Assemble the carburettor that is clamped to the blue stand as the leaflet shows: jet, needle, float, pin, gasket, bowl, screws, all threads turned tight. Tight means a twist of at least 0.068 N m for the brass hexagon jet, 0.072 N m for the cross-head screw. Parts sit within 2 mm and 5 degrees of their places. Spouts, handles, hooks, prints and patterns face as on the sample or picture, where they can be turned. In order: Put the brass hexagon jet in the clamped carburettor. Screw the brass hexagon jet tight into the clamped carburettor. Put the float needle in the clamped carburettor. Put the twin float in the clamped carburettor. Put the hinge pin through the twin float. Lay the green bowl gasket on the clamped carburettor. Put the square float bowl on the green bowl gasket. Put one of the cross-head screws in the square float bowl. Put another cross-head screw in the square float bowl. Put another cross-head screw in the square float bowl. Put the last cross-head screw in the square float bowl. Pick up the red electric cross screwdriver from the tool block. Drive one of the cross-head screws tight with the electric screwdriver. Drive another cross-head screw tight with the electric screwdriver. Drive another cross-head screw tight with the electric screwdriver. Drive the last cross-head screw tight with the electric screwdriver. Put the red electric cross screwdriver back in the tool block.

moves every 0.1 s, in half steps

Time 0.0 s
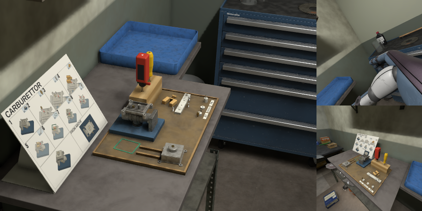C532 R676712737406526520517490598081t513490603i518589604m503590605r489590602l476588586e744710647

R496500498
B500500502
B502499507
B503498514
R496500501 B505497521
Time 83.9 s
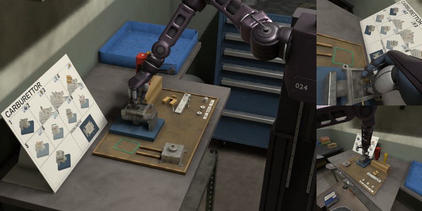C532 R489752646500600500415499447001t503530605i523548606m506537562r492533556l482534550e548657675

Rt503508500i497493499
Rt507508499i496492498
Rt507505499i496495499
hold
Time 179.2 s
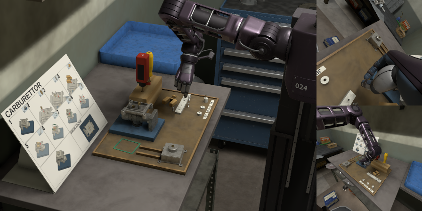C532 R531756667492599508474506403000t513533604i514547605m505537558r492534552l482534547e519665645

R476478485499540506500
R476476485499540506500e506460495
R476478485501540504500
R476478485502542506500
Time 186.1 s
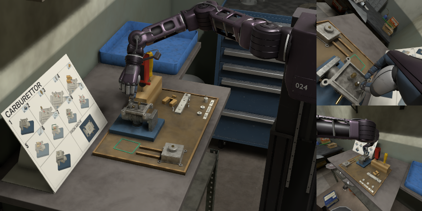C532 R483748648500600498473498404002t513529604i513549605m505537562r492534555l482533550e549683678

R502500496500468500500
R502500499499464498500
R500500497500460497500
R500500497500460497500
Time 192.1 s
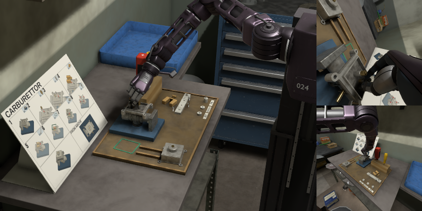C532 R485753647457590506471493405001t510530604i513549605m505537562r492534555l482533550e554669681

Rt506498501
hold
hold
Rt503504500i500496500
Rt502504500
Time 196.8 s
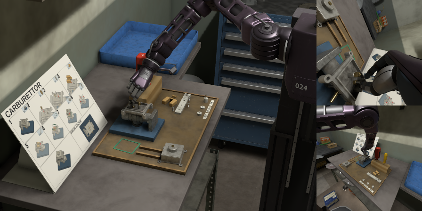C532 R485749647457590506471492405002t513529605i514550605m505537562r491534555l482533550e555665681

hold
R500500497499502496500
R499500498496502488500
R496500498494500479500
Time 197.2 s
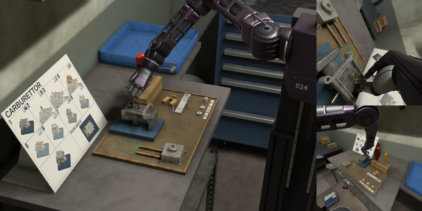C532 R485749647462592505470492405002t513529605i514550605m505537562r491534555l482533550e554664680

R494500499494500472500
R492500499495500466500
R492498499492502463500
R493498498492502466500
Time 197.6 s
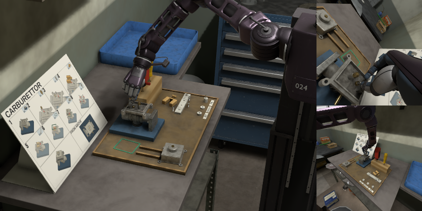C532 R484750647484599500468495405002t513529605i514550605m505537562r491534555l482533550e543660673

R494500499493502470500
R496500498496500478500
R496500498498500484500
R498498497498500491500
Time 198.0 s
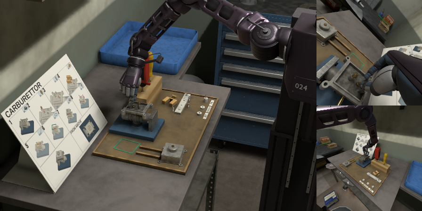C532 R483750647498600497467496406002t513529605i514550605m505537562r491534555l482533550e537660667

R500498497
hold
R503500498
hold
R500502497
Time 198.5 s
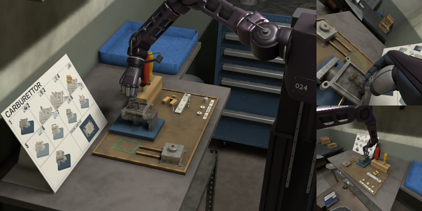C532 R483750647498600496467496406002t513529605i514550605m505537562r491534555l482533550e536660667

R500504497
R502508496
R503510498
R502510499
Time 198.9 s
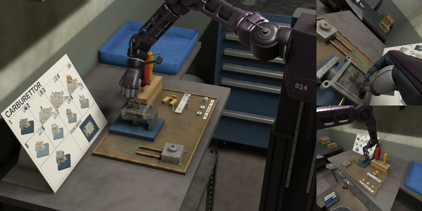C532 R484751647498600497467496406002t513529605i514550605m505537562r491534555l482533550e536661667

R500510497
R502510496
R502510496
R502508496t499500500
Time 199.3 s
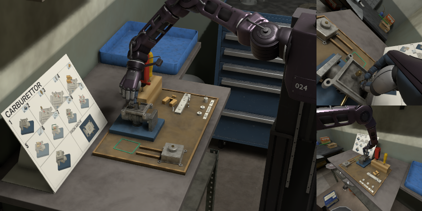C532 R484754647498600497467496406002t513529605i514550605m505537562r491534555l482533550e535663667

R500504497
hold
hold
hold
Rt500505500i500495500
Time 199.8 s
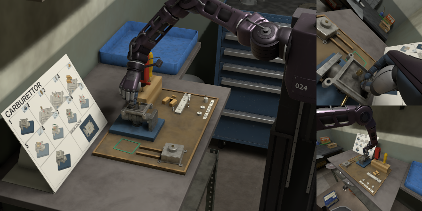C532 R483754647498600497467496406001t513529605i514549605m505537562r491534555l482533550e535663667

hold
Rt499505500i500494500
Rt499504500
Rt500504498i501495498m500500499r500500499l500500499
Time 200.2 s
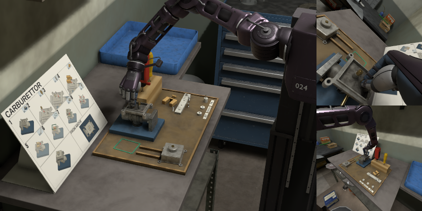C532 R483754647498600497467496406000t513532605i514546606m505537562r491534555l482533550e535663667

Rm500500498r500500498l500501498
Rt500507498i501493498m500500497
Rr500500498l501501498
Rm500500498r500500498
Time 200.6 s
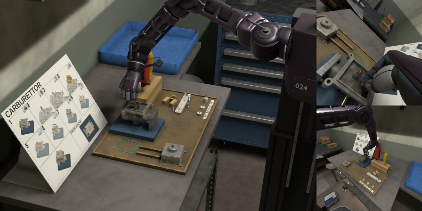C532 R484754647498600497467496406000t513533605i514544606m505537559r491534553l482534548e535663667

hold
hold
R502500496
R503500498
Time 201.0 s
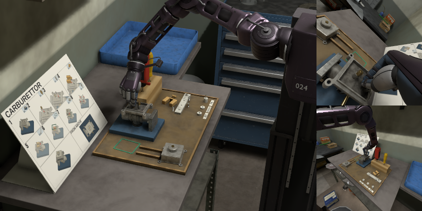C532 R484754647498600497467496406000t513533605i514543605m505537558r491534552l482534547e535663667

R505500496
hold
hold
hold
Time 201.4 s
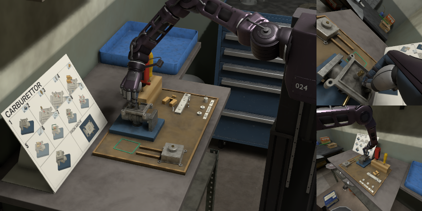C532 R484754647498600497467496406000t513534605i514542605m505537558r491534552l482534547e535663667

R502496496t500504499i500497499
R503494498t500500499i500502500m500500502r500500501l500500501
R502494499t500494499i499508500m500500503r500500502l500499502
Rt500493500i498511501m500500504
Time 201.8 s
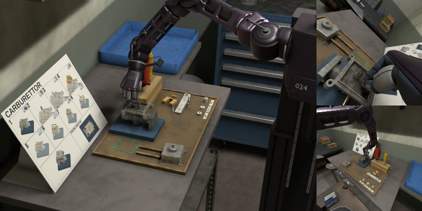C532 R484753647498600497467496406000t512531604i514545606m505537561r491534553l482533548e536662667

Rt500494500i499509500r500500502l500499502
Rm500500501
Rr500500501
hold
hold
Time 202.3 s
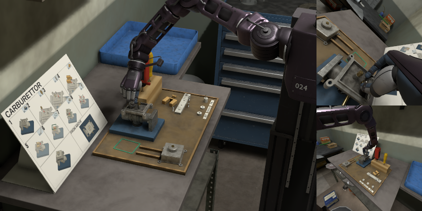C532 R484753647498600497467496406006t512526605i513553606m505537563r491534555l482533550e536662667

R503494498503500500500
R503488500506498498500
R502486503
R502488506504498499500
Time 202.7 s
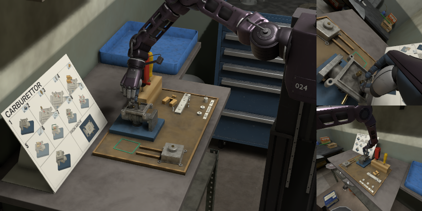C532 R484752648499600499468499405006t512526605i513553606m505537563r491534555l482533550e535660666

R500492510502500499500
R500496513
R500498510
hold
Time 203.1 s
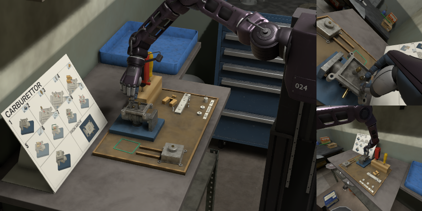C532 R484751651500600500468500405006t512526605i513553606m505537563r491534555l482533550e535660666

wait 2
R500500497
R500504497501502502500
hold
R502504496
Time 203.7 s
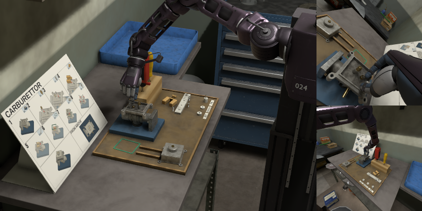C532 R484752651499600500467500406006t512526605i513553606m505537563r491534555l482533550e536660667

R500502497
hold
R500500497
hold
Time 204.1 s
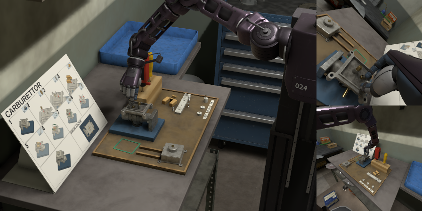C532 R484752651499600500467500406006t512526605i513553606m505537563r491534555l482533550e535661667

hold
R502502496
hold
R500498497
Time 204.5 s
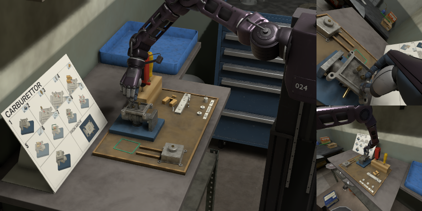C532 R484752651499600500467500406006t512526605i513553606m505537563r491534555l482533550e535661666

hold
hold
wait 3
R503500498
hold
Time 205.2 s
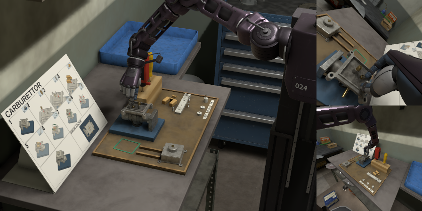C532 R484752651499600500467500406006t512526605i513553606m505537563r491534555l482533550e535661666

hold
R502500496
hold
hold
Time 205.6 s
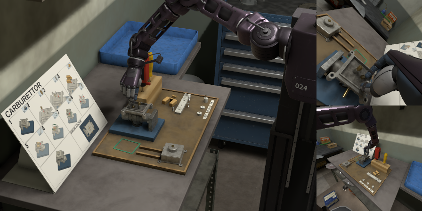C532 R484752651499600500467500406006t512526605i513553606m505537563r491534555l482533550e535661667

hold
hold
R502498496
hold
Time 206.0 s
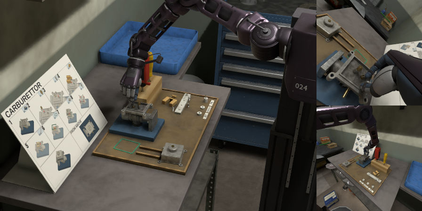C532 R484752651499600500467500406006t512526605i513553606m505537563r491534555l482533550e535661667

R504498495
hold
hold
hold
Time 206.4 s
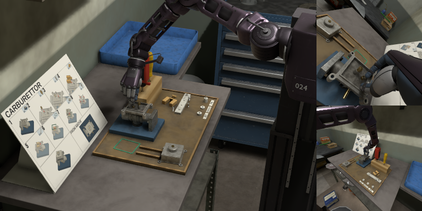C532 R484752650499600500467500406006t512526605i513553606m505537563r491534555l482533550e535661667

R500500497
hold
hold
hold
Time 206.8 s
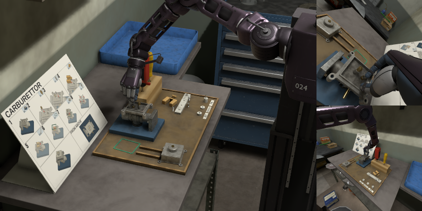C532 R484752650499600500467500406006t512526605i513553606m505537563r491534555l482533550e535661667

R500498500
hold
R500500500
hold
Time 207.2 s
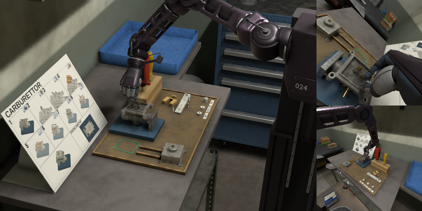C532 R484752651499600500467500406006t512526605i513553606m505537563r491534555l482533550e535661666

R502502496
hold
hold
R502500499502500499500
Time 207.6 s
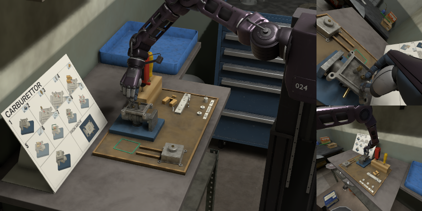C532 R484752651499600500467500406006t512526605i513552606m505537563r491534555l482533550e535661667

hold
hold
Ri500500499
hold
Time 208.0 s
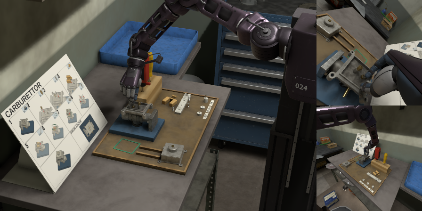C532 R484752651500600500467500406006t512526605i513553605m505537563r491534555l482533550e535661666

R502500496
hold
R501500494
hold
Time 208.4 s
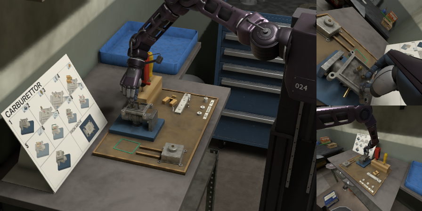C532 R484753651500600501467500406006t512526605i513552605m505537563r491534555l482533550e535661666

R502500493i499500501
Ri499501501
hold
R502500496
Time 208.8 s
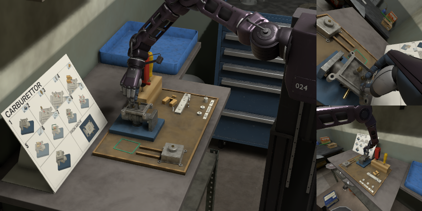C532 R484752650500600501467500406006t512526605i513552605m505537562r491534555l482533550e535661666

hold
hold
hold
hold
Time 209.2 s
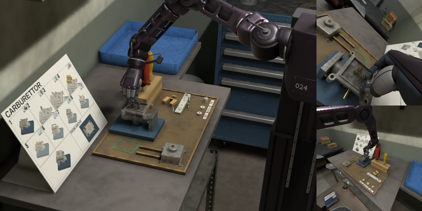C532 R484752650500600500467500406006t512526605i513552605m505537562r491534555l482533550e535661666

R500498497
R500496497
R500494497
R502490496
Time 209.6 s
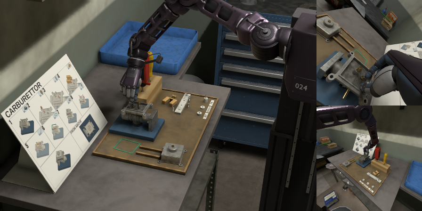C532 R484752650500600501467500406006t512526605i513553606m505537562r491534555l482533550e535660666

R502484496
R503478498
R502476499
R500482497
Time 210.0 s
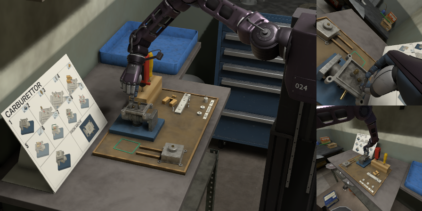C532 R484748650500600501467500406006t512526605i513553606m505537562r491534555l482533550e536658666

hold
hold
hold
R503482498
R503466498
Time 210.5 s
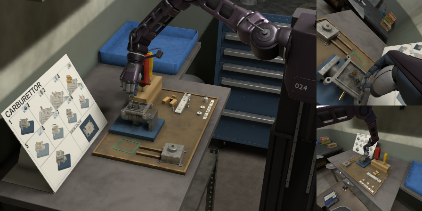C532 R484746650500600500467500406006t512526605i513553606m505537562r491534555l482533550e536657666

R503468498e499474488
Re484480475
Re475484466
Re471488464
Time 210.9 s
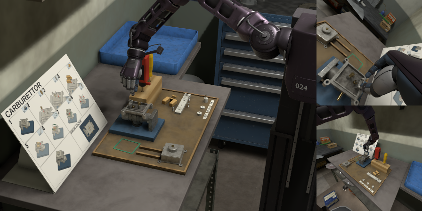C532 R484743650500600501467500406006t512526605i513553606m505537562r491534555l482533550e535652663

Re472490463
Re472492463
Re471496462
Re473496460
